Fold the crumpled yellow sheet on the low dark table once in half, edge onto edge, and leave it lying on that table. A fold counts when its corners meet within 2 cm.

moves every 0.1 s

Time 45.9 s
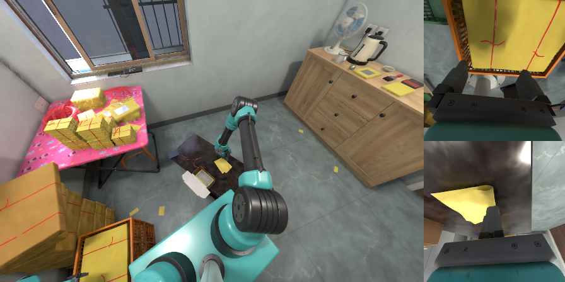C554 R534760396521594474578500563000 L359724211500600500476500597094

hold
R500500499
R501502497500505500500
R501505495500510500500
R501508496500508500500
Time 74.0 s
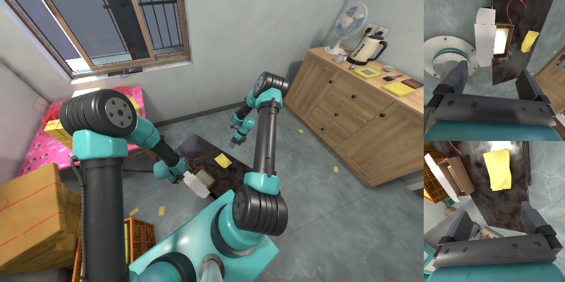C554 R546718402465588468565547559094 L461698337523593528569464562094

hold
hold
hold
hold
hold
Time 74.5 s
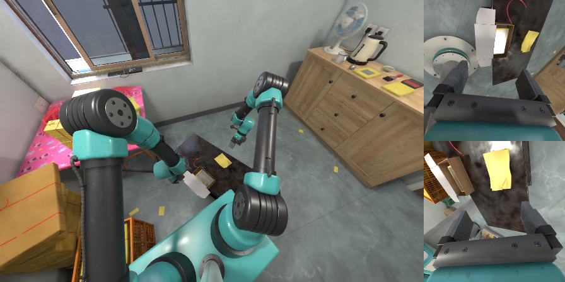C554 R546718402465588468565547559094 L461698337523593528569464562094

done
